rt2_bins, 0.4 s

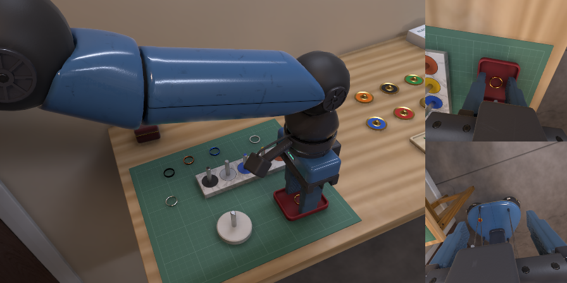R 495 -95 184, 0 0 -100, 0 -100 0, 94. L 595 274 17, 0 0 -100, 8 -100 0, 34. Base. Camera 409 -35 489, 12 71 -69, 96 -26 -9

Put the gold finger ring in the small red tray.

0 128 128 128 128 128 128 0 128 128 129 128 128 128 188 128 128 128
